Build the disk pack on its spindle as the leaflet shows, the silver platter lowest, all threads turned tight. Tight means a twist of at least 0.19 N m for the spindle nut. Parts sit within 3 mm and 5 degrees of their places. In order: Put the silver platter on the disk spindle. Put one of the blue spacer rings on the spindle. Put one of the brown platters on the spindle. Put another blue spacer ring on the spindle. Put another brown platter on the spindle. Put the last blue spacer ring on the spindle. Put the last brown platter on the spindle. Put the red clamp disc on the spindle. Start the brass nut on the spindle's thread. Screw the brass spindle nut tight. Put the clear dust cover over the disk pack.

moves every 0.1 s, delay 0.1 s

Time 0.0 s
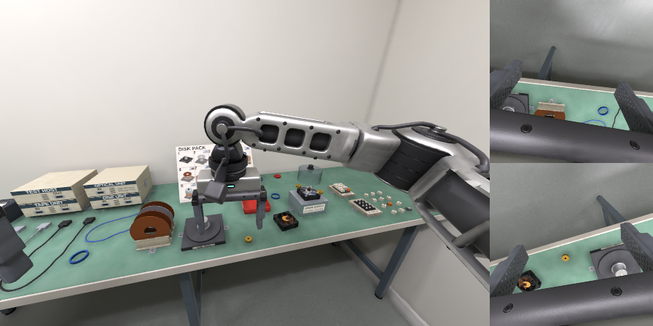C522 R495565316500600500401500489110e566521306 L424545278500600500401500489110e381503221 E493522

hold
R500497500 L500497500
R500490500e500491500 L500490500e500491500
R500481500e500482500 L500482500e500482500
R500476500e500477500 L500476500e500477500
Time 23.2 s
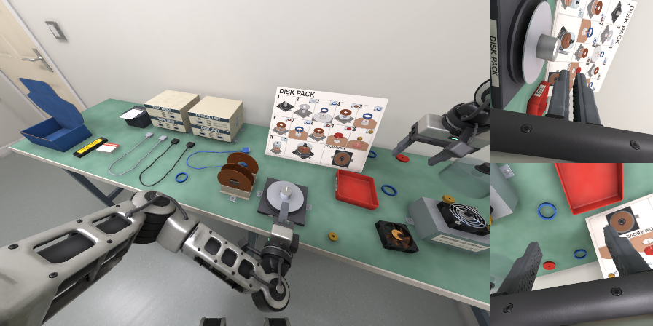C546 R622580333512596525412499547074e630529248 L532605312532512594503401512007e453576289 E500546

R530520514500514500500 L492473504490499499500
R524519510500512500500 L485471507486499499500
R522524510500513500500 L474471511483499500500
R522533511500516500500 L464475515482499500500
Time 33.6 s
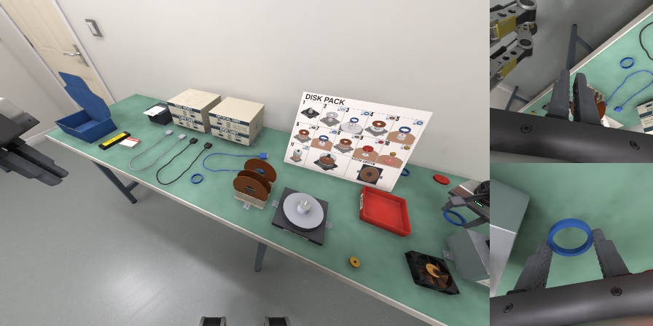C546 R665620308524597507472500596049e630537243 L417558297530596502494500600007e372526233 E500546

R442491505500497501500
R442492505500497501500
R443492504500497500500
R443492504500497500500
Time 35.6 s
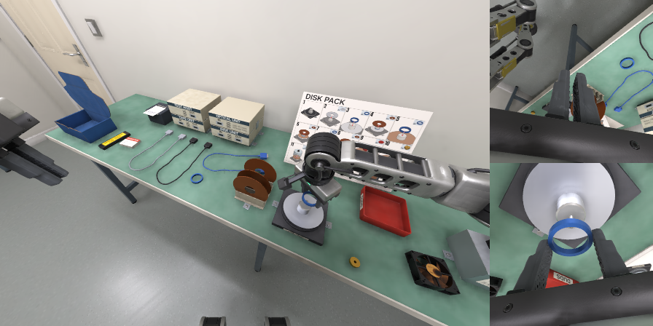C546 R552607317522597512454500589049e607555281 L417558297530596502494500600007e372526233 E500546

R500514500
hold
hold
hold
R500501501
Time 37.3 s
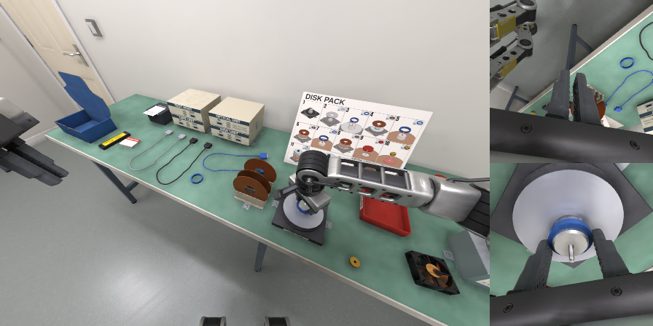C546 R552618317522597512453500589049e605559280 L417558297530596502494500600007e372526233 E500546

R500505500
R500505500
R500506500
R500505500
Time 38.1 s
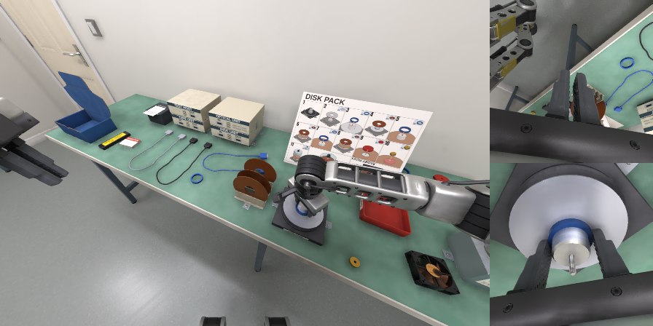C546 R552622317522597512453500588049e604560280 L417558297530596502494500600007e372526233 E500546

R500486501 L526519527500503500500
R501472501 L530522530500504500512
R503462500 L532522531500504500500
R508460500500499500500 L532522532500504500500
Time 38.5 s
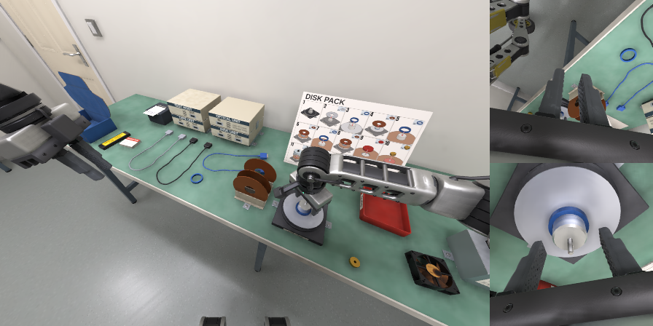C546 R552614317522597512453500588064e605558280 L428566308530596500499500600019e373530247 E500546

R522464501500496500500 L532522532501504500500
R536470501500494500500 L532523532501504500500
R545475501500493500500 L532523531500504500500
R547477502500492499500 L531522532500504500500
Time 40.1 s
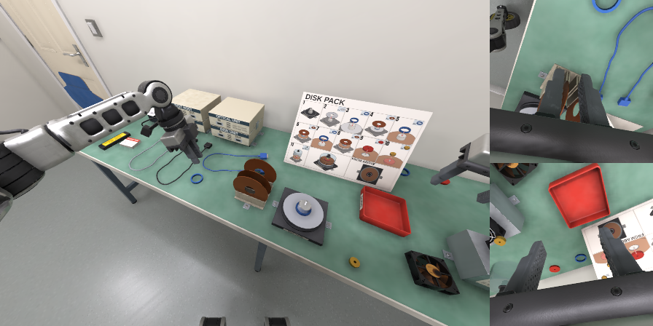C546 R617569297517596523420500560064e631522219 L465592344529596495515500599019e404546290 E500546

R528479462500492500500
R527479464500492499500
R521483470500494499500
R514489479500496499500
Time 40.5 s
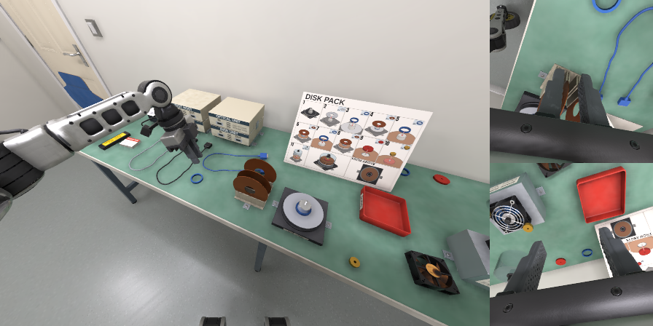C546 R628560282515596526414500551064e624519198 L465592345529596495515500599019e404546290 E500546

R508495490500498500500
R503498497
hold
hold
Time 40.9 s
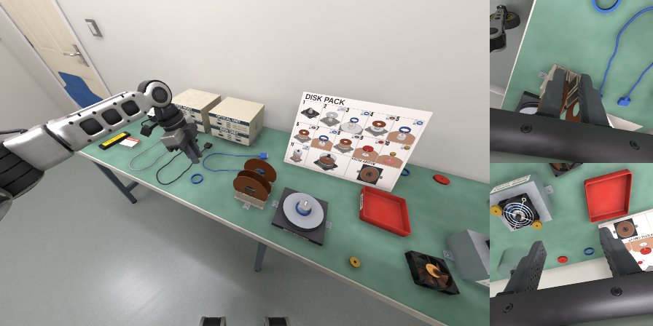C546 R631558278514595526412499548064e620519192 L465592344529596496515500599019e404546290 E500546

B498500496
B493500483
B486500465
R501500497 L502499499 B479501449
R501500497500500500500 B474502439
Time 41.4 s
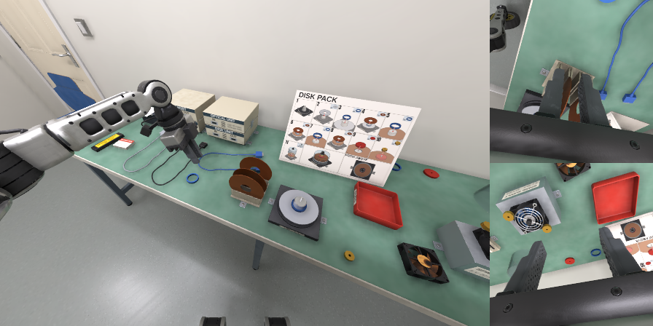C546 R631558278514596526413500548064e621519192 L465592344529595495515500599019e404546290 E500546

B473502436
B475501439
B479501448
B485501463
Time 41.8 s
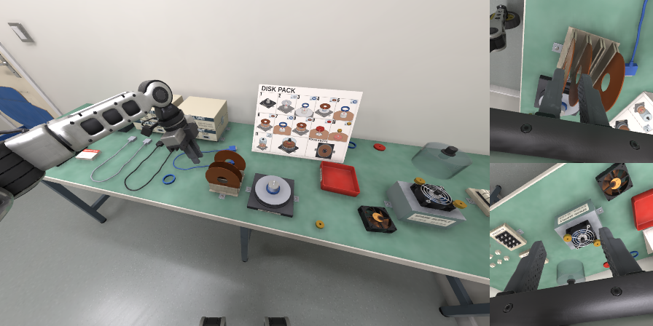C546 R631558277514596526413500548064e620519192 L465592345529596495515500599019e404546291 E500546

B492500481
R499500502
L499501501
L499500500
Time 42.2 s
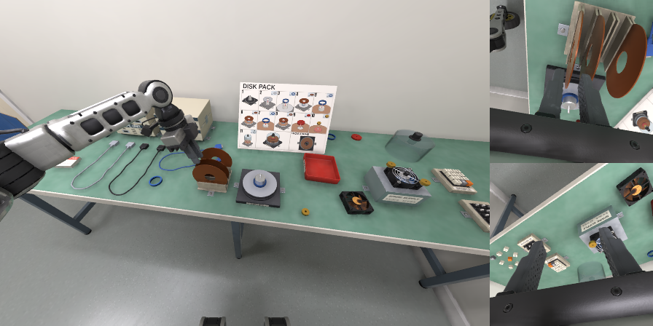C546 R631558278514596526412500548064e620519192 L465592345529596496515500599019e404546291 E500546

R500500500
hold
hold
hold
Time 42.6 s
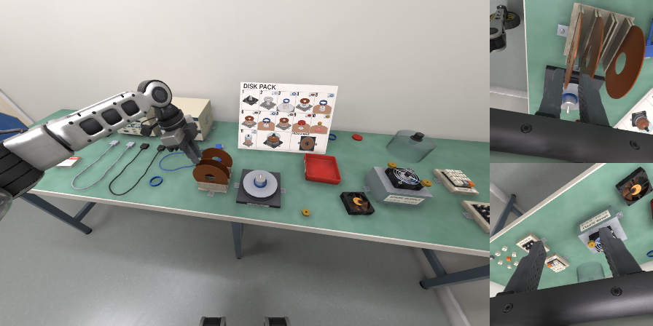C546 R631559278514596526413500548064e620519193 L465592344529596496515500599019e404546290 E500546

L502508500
L505516500
L506519499
L506517499
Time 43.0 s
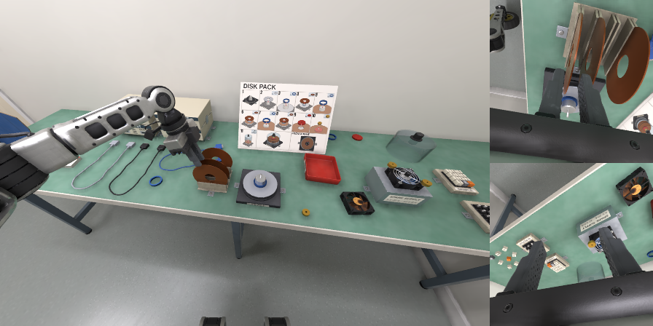C546 R631559278514596526413500548064e620519193 L466596344529596495515500599019e405548290 E500546

L505514500
L504512500
L502508499
hold
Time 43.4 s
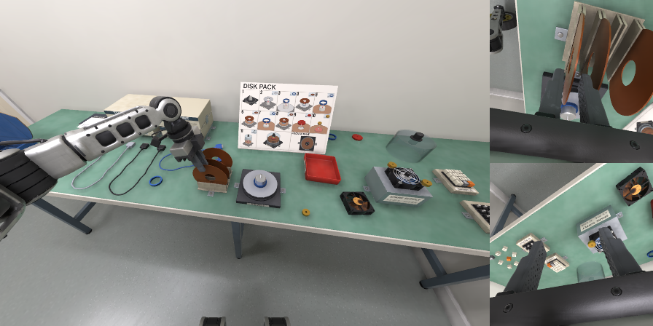C546 R631559278514596526413500548064e620519192 L468602344529596495515500599019e406550290 E500546

hold
L500499500500500500482
hold
hold
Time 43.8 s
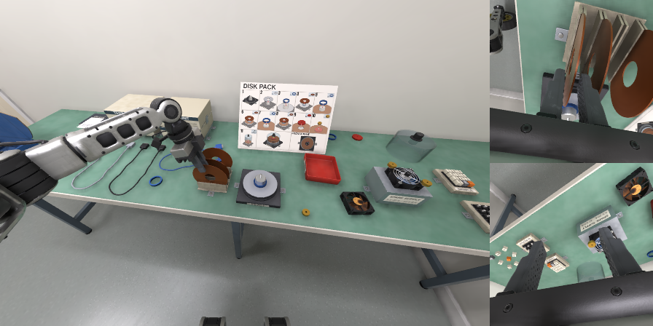C546 R631559278514596526413500548064e620519193 L468602344529596495515500599003e406551290 E500546

hold
L500500500
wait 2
L500486500
L500472501
L501463500500499500500
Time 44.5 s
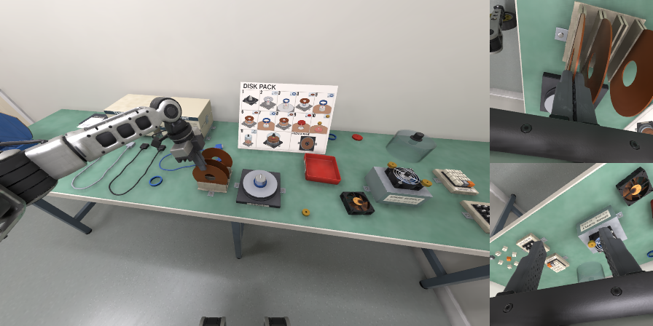C546 R631558278514596526413500548064e621519192 L468600344529596495515500599001e406550290 E500546

L506463499
L520467498
L535473496e518488514
L546479494502500500500e524490516
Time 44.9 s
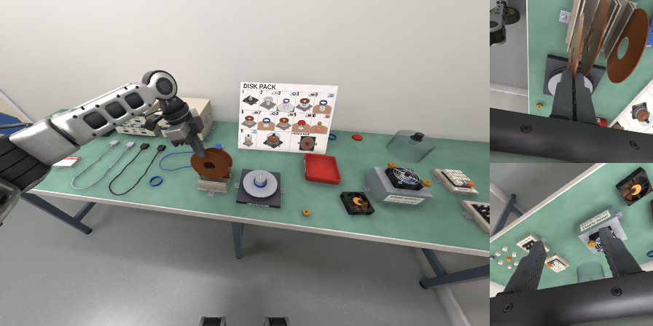C546 R631558278514596526413500548064e621519193 L471585344529596496514500599001e408545293 E500546

L549483494504500500500e526492515
L547491497509499500500e522496511
L541500501515498500500
L533507503518497500500
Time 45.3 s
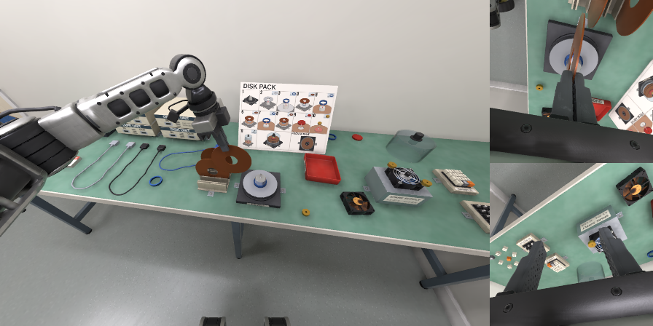C546 R631559278514596526413500548064e620519193 L491578342529596502514493599001e418541299 E500546

L525510504519497500500
L520512505519497500500
L518512505519498500500
L516512504518498500500
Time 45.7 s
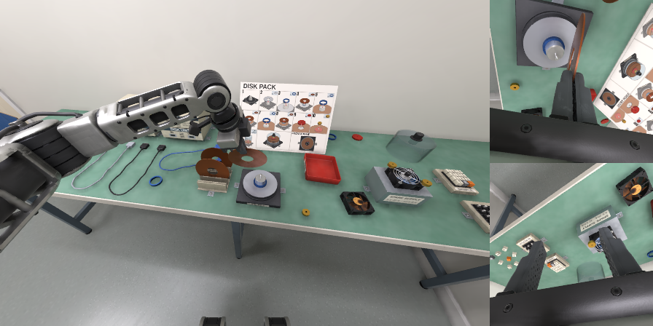C546 R631558278514596526413500548064e620519193 L503582343528591529510467594001e422543300 E500546

L515512503518497500500
L513512502519497500500
L513511501519497500500
L511512500519497501500
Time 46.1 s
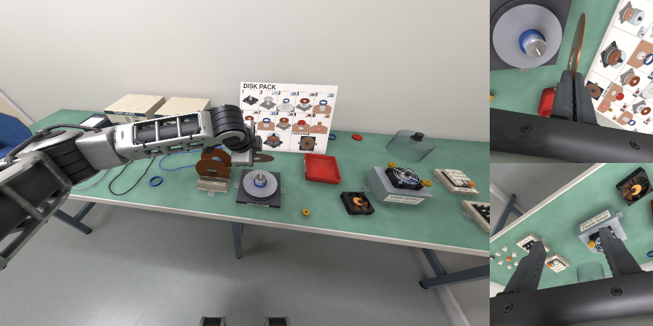C546 R631558278514596526413500548064e621519192 L509587345526580554506443582001e425548300 E500546

L509512499519497501500
L508511497519497500500
L507511496518498500500
L505510495516498500500e509513497
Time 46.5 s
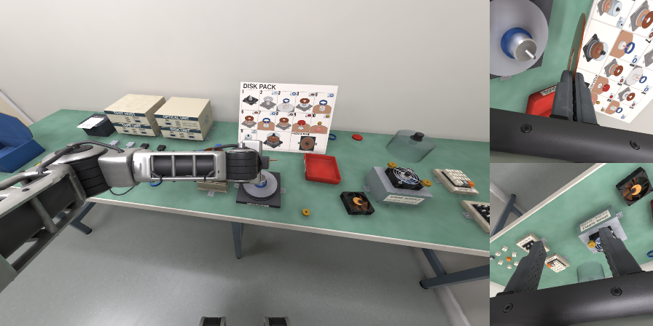C546 R631558278514596526413500548064e621519192 L514592344523562575503423563001e429556299 E500546

L503508495514498501500e508511497
L502508494514498501500e509513495
L501510493515498501500e510516493
L502512490516498500500e512519492
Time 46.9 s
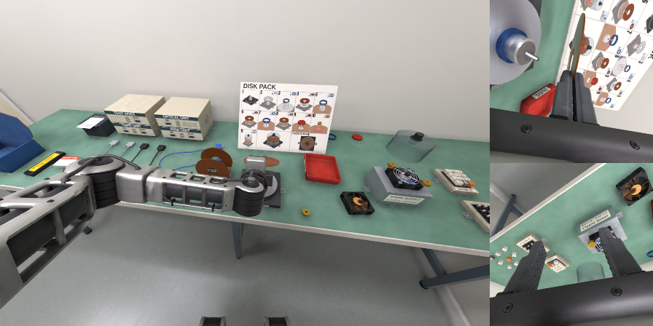C546 R631559278514596526413500548064e620519192 L515597342520544587502411545001e433562297 E500546

L502514488517497500500e514520491
L502514485517497500500
L501513485516498500500
L500513487512499500500
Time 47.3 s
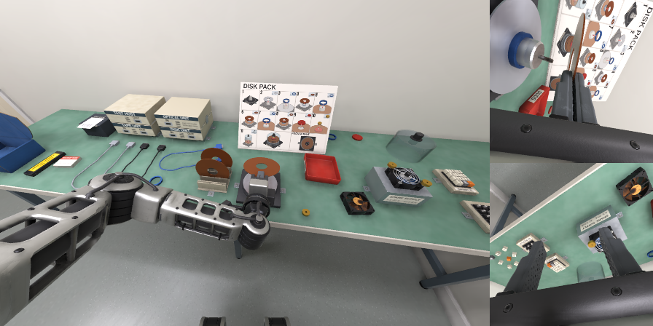C546 R631559278514596526413500548064e620519192 L516602337516522596501402522001e438570293 E500546

L500513491508499500500
L499516495504499501500
L500517498
L500512500500500500500
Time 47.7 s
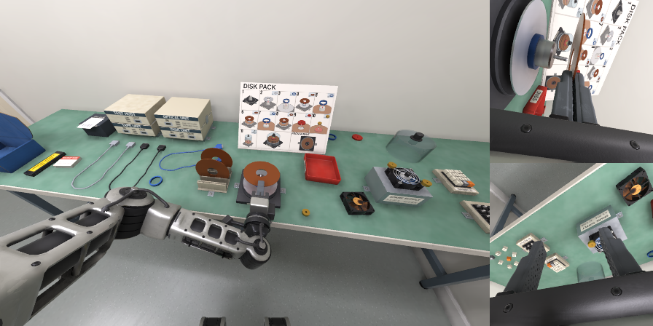C546 R631559278514596526413500548064e620519192 L516608333514509599501400509001e442576289 E500546

hold
hold
hold
L500501500
L499503500
